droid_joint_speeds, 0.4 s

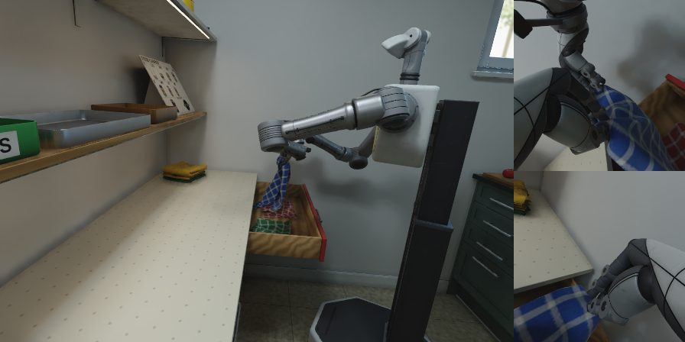R joints 21 35 -24 117 7 -90 66, 640 -298 971, 18 9 -98, 88 -45 12, 0, tips 17 40 134, 25 55 136, 6 56 136, -11 51 132. L joints 68 27 -90 104 8 -38 61, 576 -173 972, 32 -24 -92, -35 87 -35, 0, tips 18 -44 133, 24 -59 135, 6 -60 135, -11 -56 131. Torso joints 799. Base. Camera 39 1241 1313, 43 -86 -26, -88 -46 7

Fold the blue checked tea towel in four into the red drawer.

[0.22, 0.01, 0.05, 0.00, 0.14, -0.04, -0.11, 1.00, 0.000, 0.000, 0.000, 0.000, 0.000, 0.000, 0.000, 0.000, 0.000, 0.000, 0.000, 0.000, 0.29, 0.07, 0.01, 0.11, 0.32, -0.28, -0.01, 1.00, 0.000, 0.000, 0.000, 0.000, 0.000, 0.000, 0.000, 0.000, 0.000, 0.000, 0.000, 0.000, 0.000, 0.000, 0.000, 0.000]
